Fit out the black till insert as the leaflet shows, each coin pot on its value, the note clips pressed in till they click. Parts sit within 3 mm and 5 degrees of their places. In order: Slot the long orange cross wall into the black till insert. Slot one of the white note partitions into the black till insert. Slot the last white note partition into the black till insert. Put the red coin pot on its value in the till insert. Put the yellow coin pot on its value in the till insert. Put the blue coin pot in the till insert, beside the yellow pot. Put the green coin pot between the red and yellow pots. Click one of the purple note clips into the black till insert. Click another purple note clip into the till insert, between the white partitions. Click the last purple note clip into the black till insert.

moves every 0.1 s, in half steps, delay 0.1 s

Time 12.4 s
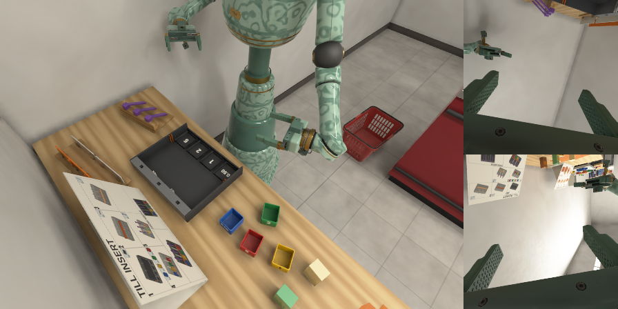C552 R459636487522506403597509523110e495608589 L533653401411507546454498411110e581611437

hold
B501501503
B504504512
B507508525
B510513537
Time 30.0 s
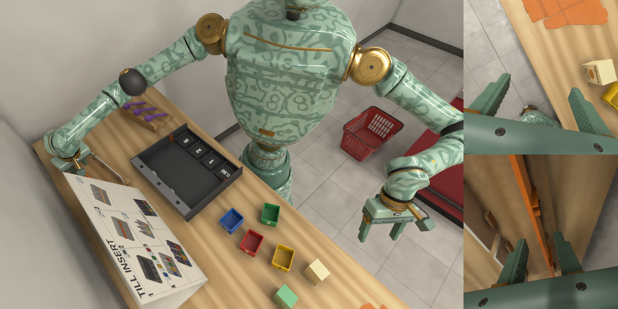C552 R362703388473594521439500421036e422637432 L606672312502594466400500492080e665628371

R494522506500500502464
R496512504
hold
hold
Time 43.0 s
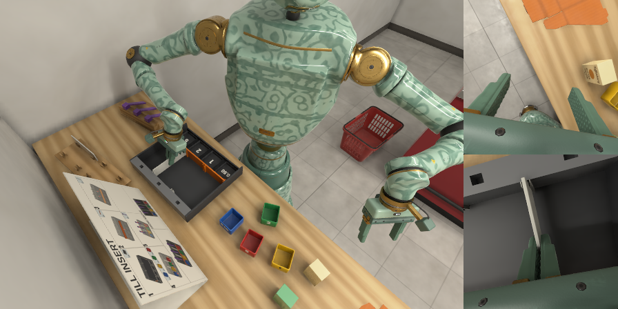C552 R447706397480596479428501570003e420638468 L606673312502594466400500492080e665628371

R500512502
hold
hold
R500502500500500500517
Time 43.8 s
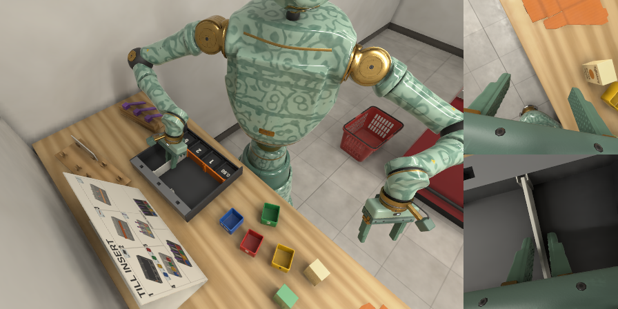C552 R447708397481596478428501569020e420639469 L606673312502594466400500492080e665628371

R500474500
R494450500500502502500
R486428502500506500500
R462428509500520500500
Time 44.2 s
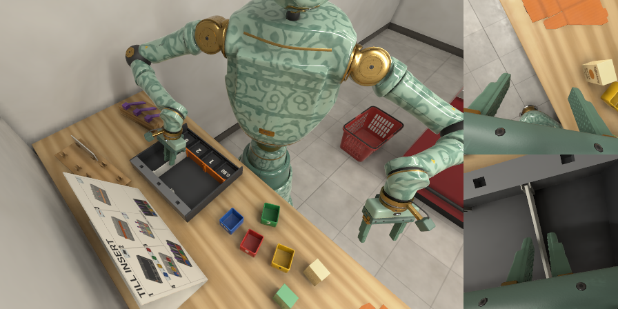C552 R445698397480596479429501571020e417633469 L606673312502594466400500492080e665628371

R424450514500538502500
R396476519500550502500
R383490521500556502500
R381498523500556502516
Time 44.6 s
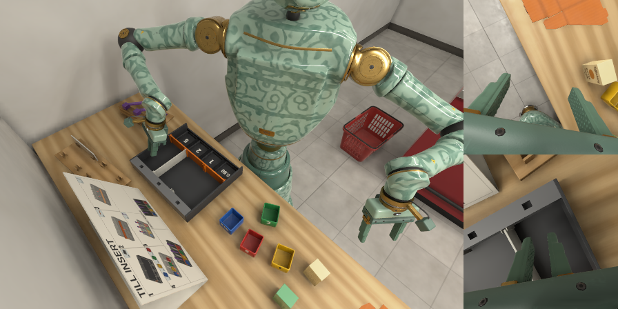C552 R425691401473595487458501591020e415619473 L606673312502594466400500492080e665628371

R383498523498556502500
R383498523498558504500
R383498525500558504500
R383498523500556502500
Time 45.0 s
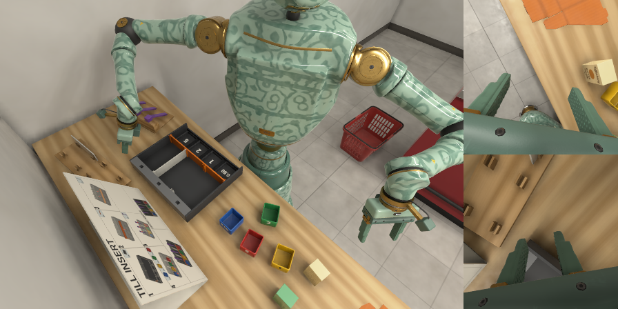C552 R399691406469595499500501600036e414614475 L606673312502594466400500492080e665628371

R383500523502558502500
R389500523502556504500
R393500523502554504500
R403500521500548504500
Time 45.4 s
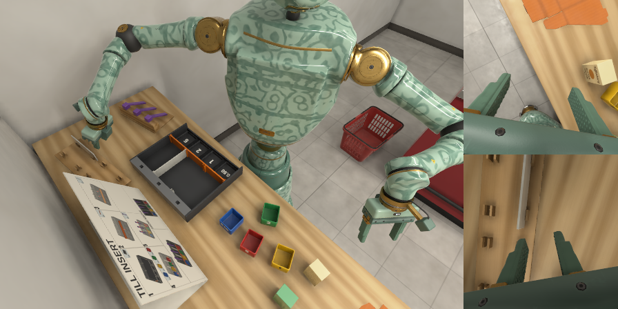C552 R374691411471595513542500591036e414621470 L606672312502594466400500492080e665628371

R418502516500540504500
R442508512502530502500
R466516509502516502500
R482516506500506502500
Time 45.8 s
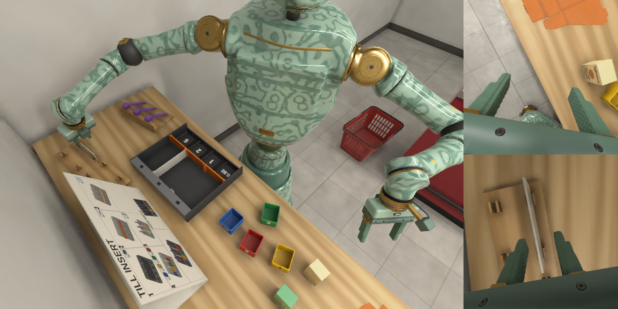C552 R361693414474595520562500579036e415628462 L606673312502594466400500492080e665628371

hold
hold
hold
hold
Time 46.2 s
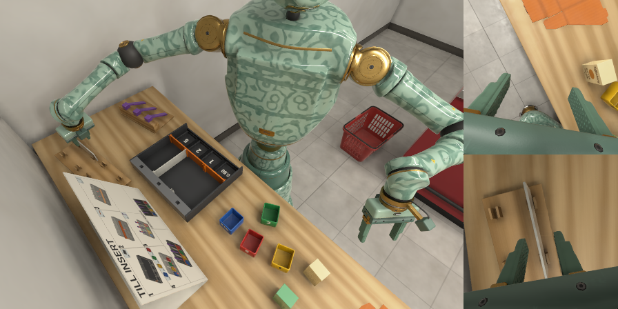C552 R360694415474594520562501578036e415629462 L606672312502594466400500492080e665628371

R496512498
R490524498502500502500
R488534500
R486540504
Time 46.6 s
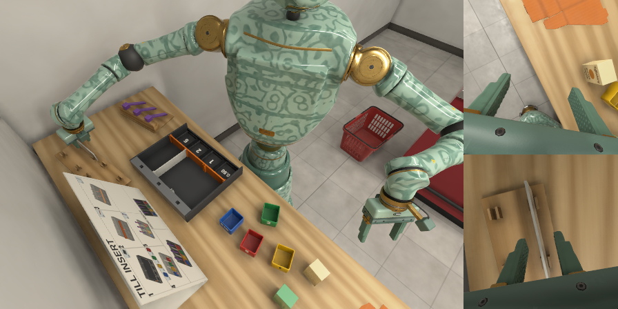C552 R358698414473594521562500578036e416632459 L606673312502594466400500492080e665628371

R488538506
R490532506
R494524506
R496518504500498500464
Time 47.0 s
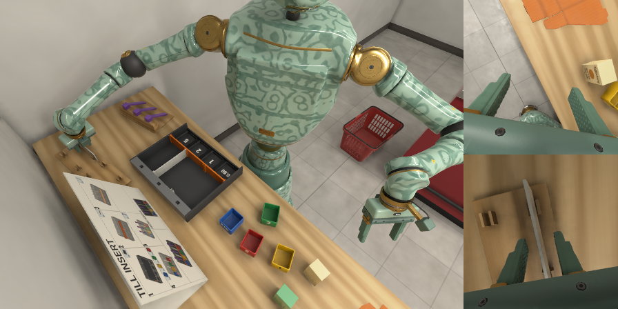C552 R356706416473594521562500578036e417635456 L606672312502594466400500492080e665628371

hold
hold
hold
R500496502
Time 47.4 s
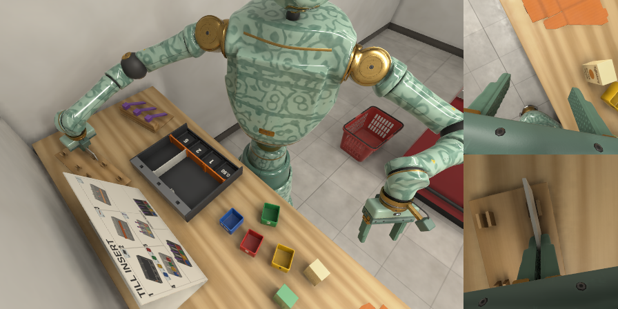C552 R355707416473594521562500579003e418636456 L606672312502594466400500492080e665628371

R500484500
R500466500
R500442500e489466518
R508426498500498500500
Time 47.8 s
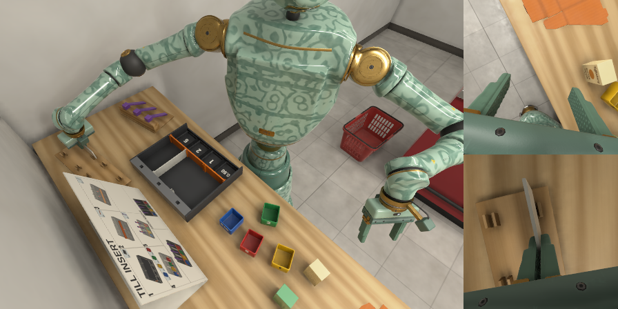C552 R355700416473594521562501579003e416632458 L606673312502594466400500492080e665628371

R540428487500486500500
R573442474500472500500
R599468467500462498500
R613490461500456498500
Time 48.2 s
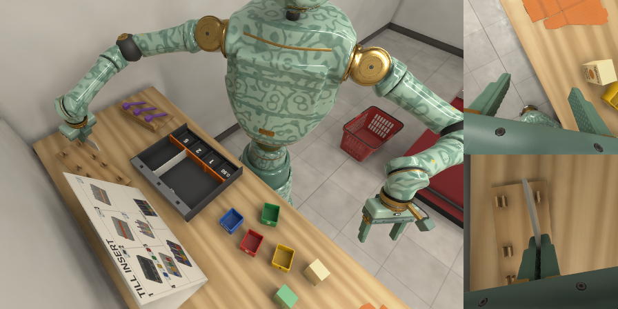C552 R369688411468594515546501589003e414622468 L606672312502594466400500492080e665628371

R617502459502454498500
R619504459502454498500
R619502459500454498500
R621502459500454498500
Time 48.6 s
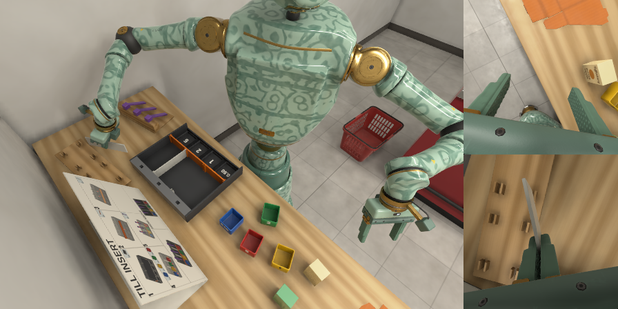C552 R391688403465594506518500598003e414620470 L606673312502594466400500492080e665628371

R621502457500454498500
R621502457500454498500
R619502457500454498500
R617500459500456498500
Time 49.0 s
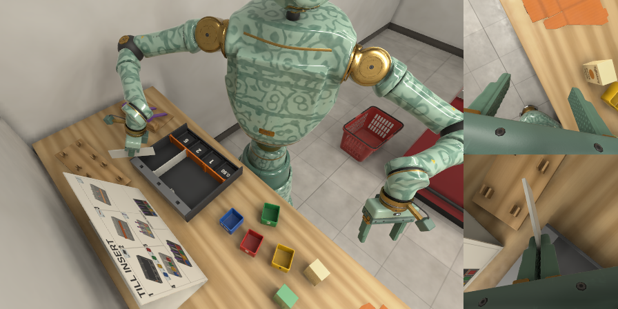C552 R420688393466594492479500598003e416629465 L606673312502594466400500492080e665628371

R621500459500456500500
R619500459500456500500
R619500457500454500500
R615502459500456500500
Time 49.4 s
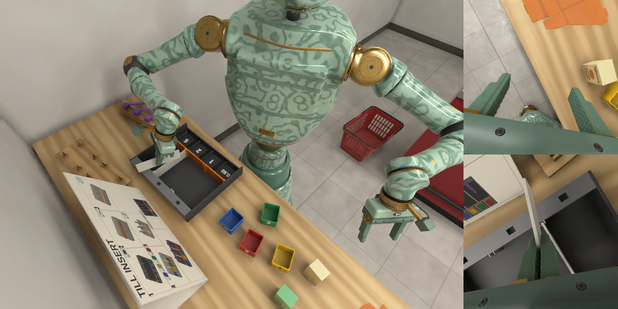C552 R446688383470594482447500585003e421642452 L606673312502594466400500492080e665628371

R607508465500460498500
R591514471500466498500
R556524482500480500500
R520532493500492500500
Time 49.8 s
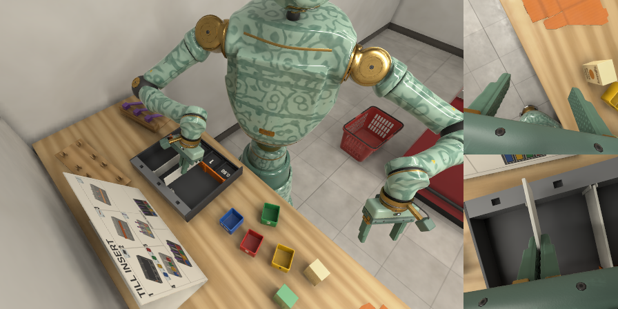C552 R465692377475594475429500570003e428651441 L606673312502594466400500492080e665628371

R502522502
R500506502
hold
hold
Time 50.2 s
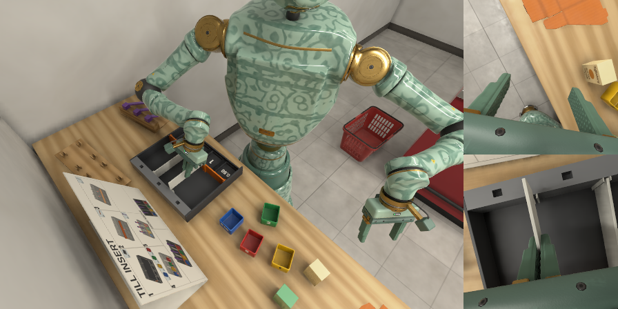C552 R466694377476594475428500569003e429653442 L606672312502594466400500492080e665628371

R500500504502500498500
R500502506504500494500
R502504508506500492500
R504504510506500494500
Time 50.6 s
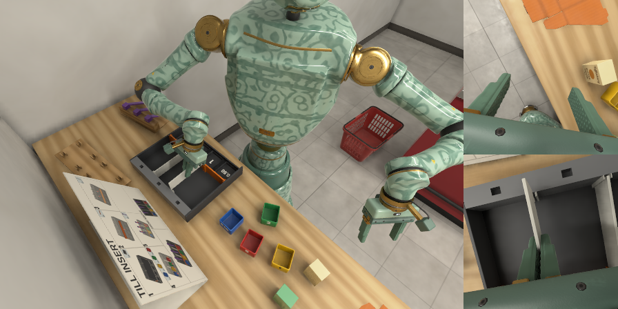C552 R466695377479595477428501569003e428652442 L606673312502594466400500492080e665628371

R502508506
R500514502500500498500
R498512498
R494508496
